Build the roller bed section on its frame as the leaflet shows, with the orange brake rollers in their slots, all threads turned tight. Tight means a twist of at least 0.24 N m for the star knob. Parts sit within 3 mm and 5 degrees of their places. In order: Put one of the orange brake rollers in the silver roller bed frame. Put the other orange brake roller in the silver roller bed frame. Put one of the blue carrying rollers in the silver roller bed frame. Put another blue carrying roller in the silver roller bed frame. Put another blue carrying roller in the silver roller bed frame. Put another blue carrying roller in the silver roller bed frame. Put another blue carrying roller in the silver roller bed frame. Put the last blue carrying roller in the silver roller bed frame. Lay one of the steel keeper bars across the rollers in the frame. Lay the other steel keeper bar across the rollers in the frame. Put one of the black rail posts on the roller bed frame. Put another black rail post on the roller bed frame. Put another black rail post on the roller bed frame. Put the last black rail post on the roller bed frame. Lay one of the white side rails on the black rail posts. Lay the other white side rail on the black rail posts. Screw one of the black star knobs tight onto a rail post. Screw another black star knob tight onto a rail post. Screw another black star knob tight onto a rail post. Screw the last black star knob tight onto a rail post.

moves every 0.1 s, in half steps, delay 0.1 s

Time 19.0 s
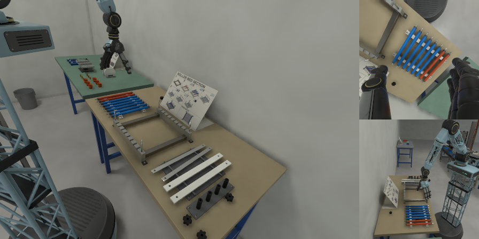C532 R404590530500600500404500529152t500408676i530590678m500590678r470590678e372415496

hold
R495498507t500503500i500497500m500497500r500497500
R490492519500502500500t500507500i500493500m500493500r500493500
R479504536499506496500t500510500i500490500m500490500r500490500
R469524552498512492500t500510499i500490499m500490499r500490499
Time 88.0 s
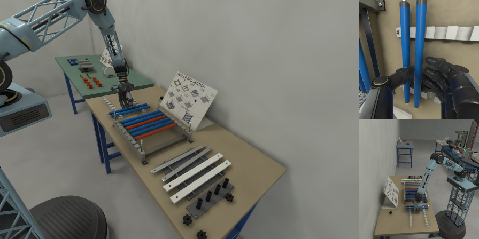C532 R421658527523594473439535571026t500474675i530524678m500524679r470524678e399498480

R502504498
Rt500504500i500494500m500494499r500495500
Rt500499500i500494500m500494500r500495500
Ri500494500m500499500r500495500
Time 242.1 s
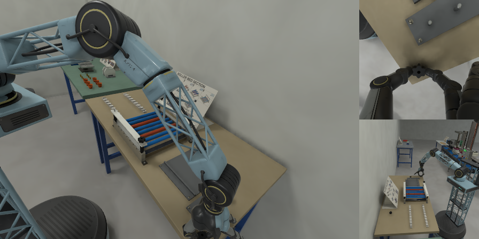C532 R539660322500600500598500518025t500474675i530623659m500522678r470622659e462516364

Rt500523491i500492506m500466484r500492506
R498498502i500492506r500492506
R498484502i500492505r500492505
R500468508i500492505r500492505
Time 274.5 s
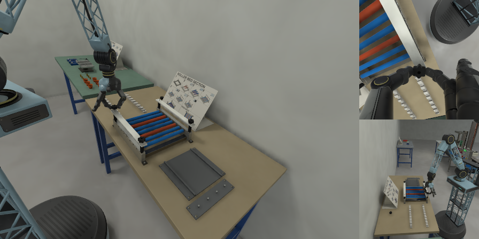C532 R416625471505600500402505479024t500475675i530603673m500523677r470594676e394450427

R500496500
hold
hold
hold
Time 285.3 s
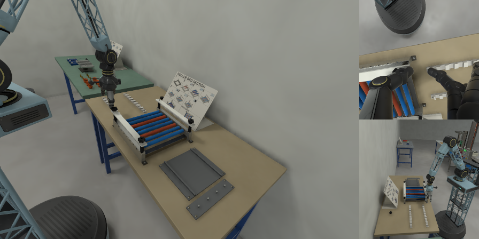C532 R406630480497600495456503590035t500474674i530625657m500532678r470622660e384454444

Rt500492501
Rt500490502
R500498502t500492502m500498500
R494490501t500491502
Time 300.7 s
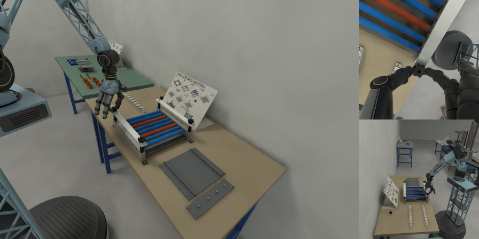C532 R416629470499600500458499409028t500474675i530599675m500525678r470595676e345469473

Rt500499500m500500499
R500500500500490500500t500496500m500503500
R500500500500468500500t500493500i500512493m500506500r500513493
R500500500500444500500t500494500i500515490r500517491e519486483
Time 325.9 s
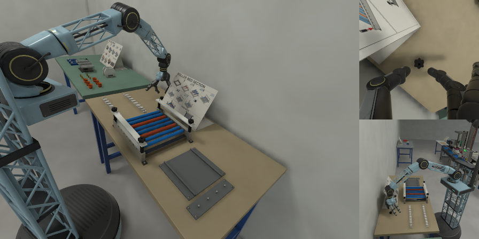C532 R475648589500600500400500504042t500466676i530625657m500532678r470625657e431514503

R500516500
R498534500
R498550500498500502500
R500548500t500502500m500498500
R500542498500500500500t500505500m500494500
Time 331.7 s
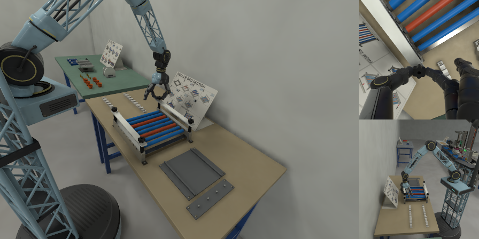C532 R477629522498600500400498497024t500475675i530594677m500522678r470598675e433470463

R500500500500576500500
R500500498500596500500e463494535
R498500498500606500500
R498500500500604500500t500517494m500473489r500499500
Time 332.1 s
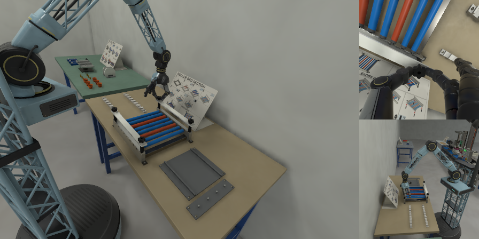C532 R477629522498600501413498550024t500475675i530594677m500522678r470598675e428470468

R498500500500586500500t500506498m500490497
R498500500500564500500t500499500m500500501r500501500
R498500500498536498500m500501500r500501500
R498500502
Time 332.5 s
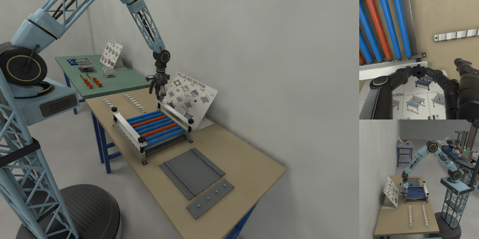C532 R477629522499600502454498589027t500473675i530594677m500524678r470598675e422469474

R497500505t500500499m500500499
R497500507t500498500m500503500
R496500509t500494500i500510495m500507500r500509495
R494500510t500493500i500517491m500507500r500515491
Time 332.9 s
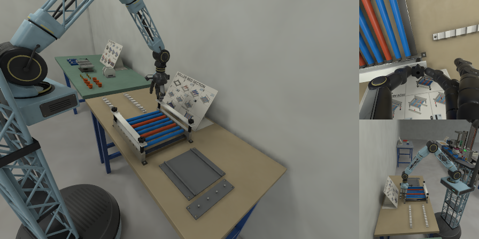C532 R476629523500600501456499590032t500470675i530595677m500525678r470598675e421470476

R494500508t500494500i500521487r500519487
R493500504i500519487r500517488
R480500501i500513490r500512491
R467500501i500509493r500508494
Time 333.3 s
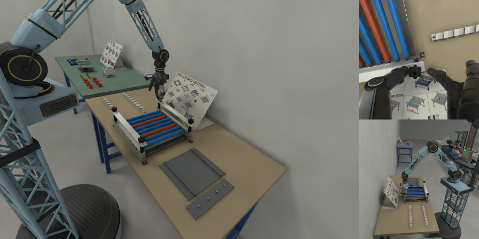C532 R475629524500600501456499590045t500462676i530618663m500531678r470619662e420470476

R462498513t500501500i500505496
R463500527t500503500r500502498
R476500540t500505500i500501499
R492500547t500507500e484514530
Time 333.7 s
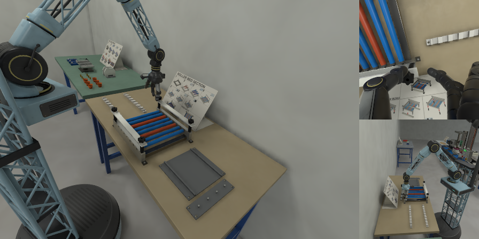C532 R468629526500600500456499590049t500459676i530624658m500531678r470624658e416468477

R513500546t500508499e496520528
R532500542t500508499i500502498e508522519
R549500528t500505499e523522509
R553502506e529520502
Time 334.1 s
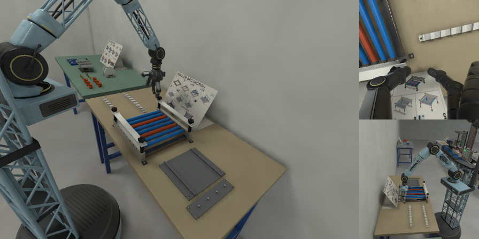C532 R469629535500600500457500590039t500469675i530623659m500531678r470625657e414471483

R546502487500498500500t500497501e529512491
R539502473t500495501
R524502460t500493502
R509502451t500491502
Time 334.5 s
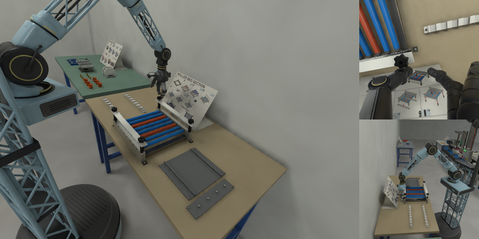C532 R478629533500600500456500590036t500472674i530623659m500531678r470625657e419474482

R489502451t500490502
R467502454t500489502
R455500473
R453500492
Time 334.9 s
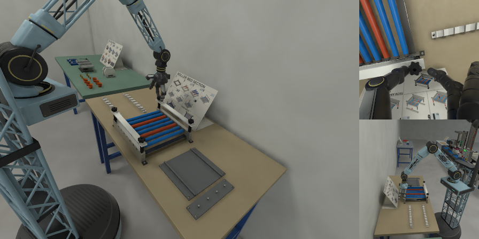C532 R476629524500600500456500590046t500461677i530623659m500531678r470625657e420471477

R458502512t500501500
R465500525t500503500
R477500536t500504499
R492500545t500506499
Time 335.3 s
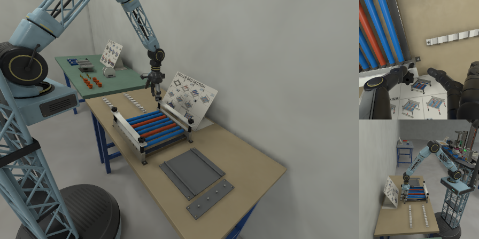C532 R467629527500600500456500590050t500458677i530623659m500531678r470625657e415469479

R513500546t500508499
R533500544t500510498
R552500529t500508499
R555504506
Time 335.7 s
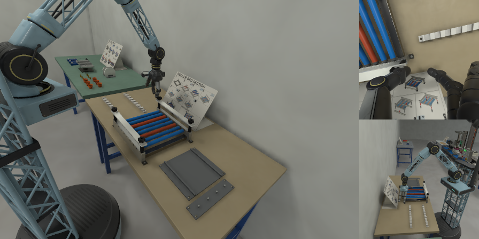C532 R469629535500600500457500590040t500468675i530623659m500531678r470625657e415471483

R548500487t500498501
R539500473t500495501
R526502459t500493501
R509504451t500491502
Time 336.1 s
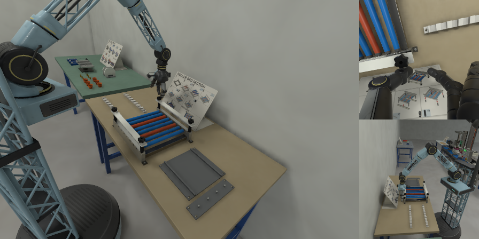C532 R478629533500600500456500590035t500473674i530623659m500531678r470625657e420474482

R489502451t500490502
R471502453t500489502
R471500472t500493501
hold
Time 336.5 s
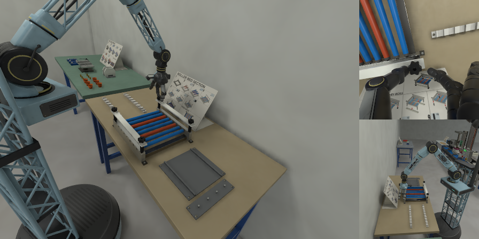C532 R476629524500600500456500590046t500462676i530623659m500531678r470625657e421471477

hold
Rt500501500
R496500499t500503500
R481500498t500504500e485496506
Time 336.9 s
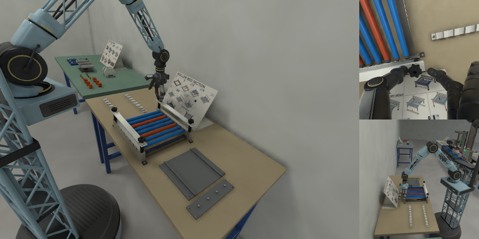C532 R476629524500600500456500590048t500460677i530623659m500531678r470625657e420470477

R465500500
R458500512t500505499
R465500526t500505499
R478502540t500506499
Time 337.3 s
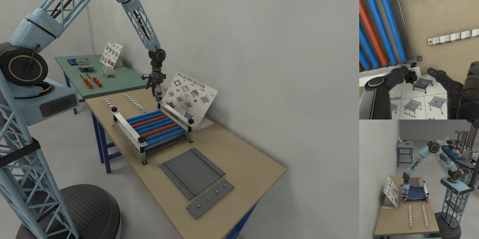C532 R469629525500600500456500590047t500461677i530623659m500531678r470625657e417469478

R492500547t500507498
R513500548t500508498
R534500541t500507498
R546500522t500503500
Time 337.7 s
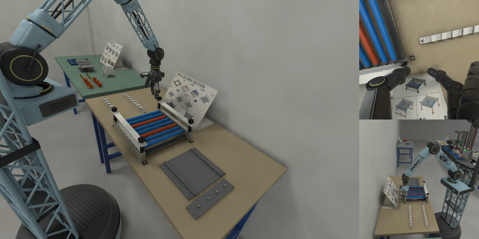C532 R469629535500600500457500590038t500470674i530623659m500531678r470625657e415472483

R548502505t500499501
R544500488t500497501
R539502473t500494502
R526502459t500492502
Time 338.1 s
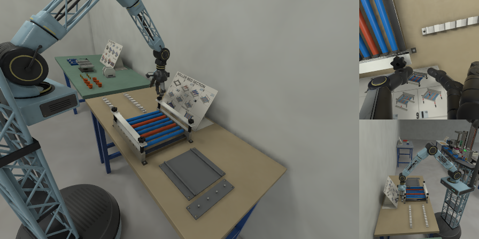C532 R476629535500600500456500590035t500473674i530623659m500531678r470625657e419474483

R509502451t500490502
R489502451t500489502
R469502454t500488502
R454500471
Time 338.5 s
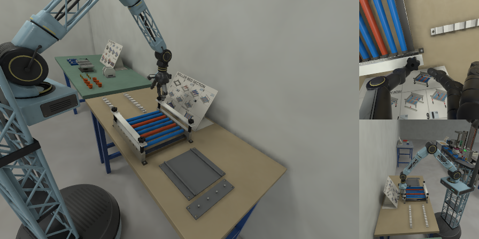C532 R478629526500600500455500589044t500464676i530623659m500531678r470625657e421472478

R453502492t500497501
R458502512t500501500
R467500524t500503500
R477500536t500505499
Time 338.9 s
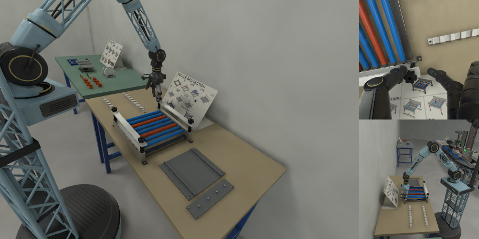C532 R469630525500600500456500590050t500458677i530623659m500531678r470625657e417469477

R492500545t500507499e488512527
R513500546t500509499
R532498542t500510499
R551498527t500507499
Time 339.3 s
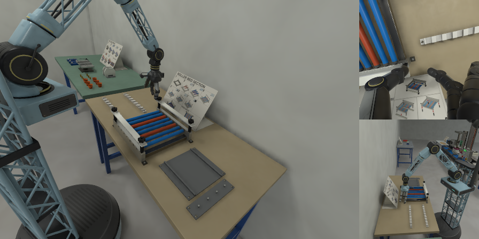C532 R468629534500600500457500590040t500467676i530623659m500531678r470625657e415471483

R553502506
R546502487t500498500
R539502473t500495501
R526502459t500493501
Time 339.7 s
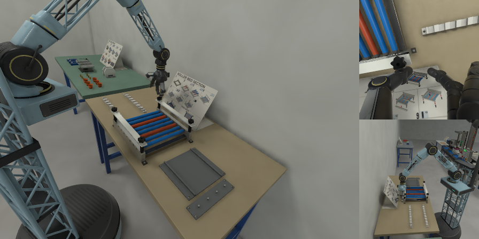C532 R476629535500600500456500590035t500473674i530623659m500531678r470625657e418474483

R509502451t500491502
R489502451t500489502
R469502454t500488502
R452502470t500492501
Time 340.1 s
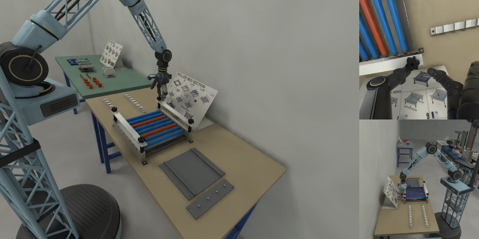C532 R478630526500600500455500589043t500465676i530623659m500531678r470625657e421472479

R453500492
R458502512t500501500
R464500523t500503500
R471498517t500504500
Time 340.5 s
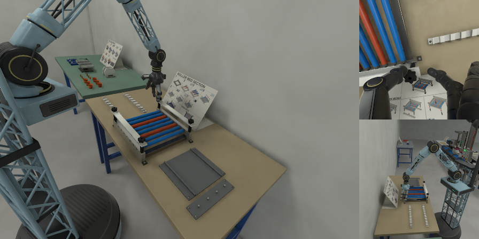C532 R469630525500600500456500590050t500458677i530623659m500531678r470625657e417469478

R479496505500498500500t500506500
R494498481500486500500t500507499
R508500463500472500500
R530500462500464500500t500504499
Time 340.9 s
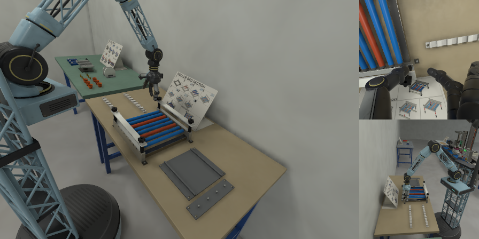C532 R466629524500600500450500587044t500464676i530623658m500531678r470625657e415467478

R543498474500460502500e535504474
R545500490500444502500t500501500e540512477
R538500504500428500500e543514474
R525500509500416498500e541512472
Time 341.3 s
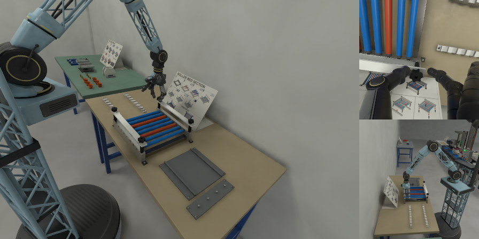C532 R474629520499600500423499563042t500466676i530623658m500531678r470625657e422468472

R513500511500418500500e535510475
R504502509500446500500
hold
hold
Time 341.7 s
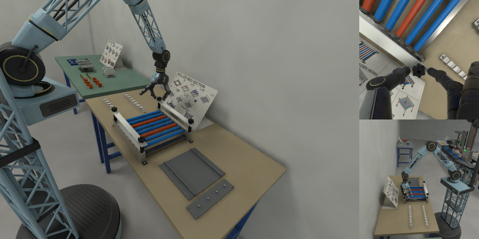C532 R477629522500600500402500521042t500466676i530623658m500531678r470625657e429470467

hold
R500498500500500500500
hold
hold
hold
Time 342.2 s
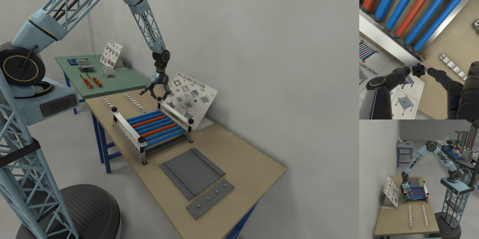C532 R476629522500600500402500521042t500466676i530623658m500531678r470625657e429470467

R500502500500494500500
R500502500500488500500t500502500i500502498m500499500
R500502498500484500500t500505500m500496500
R500502498500484500500
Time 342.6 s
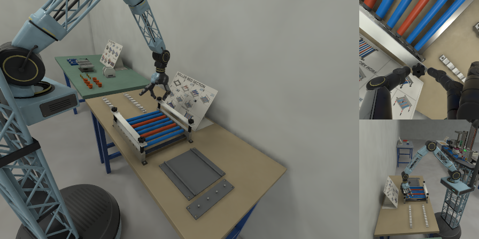C532 R476630522500600500401500516041t500467676i530623659m500531678r470625657e430470467

Rt500505500i500502498m500496500
R500500500500496500500t500505500m500496500
Rt500505500m500496500
Rt500499500m500496500
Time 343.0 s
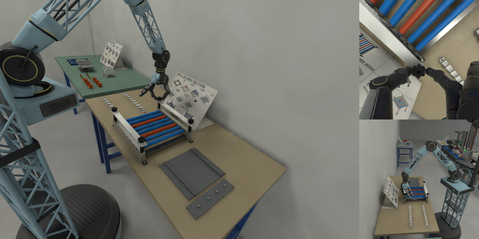C532 R477630522500600500400500509030t500472676i530622659m500525678r470625657e431470466

R498500500t500499500m500496500
R498500500500504500500t500501500m500499500
R500500500500524500500t500511497i500501499m500488496r500496503
R500500500500548500500t500521493i500497502m500475490r500493506
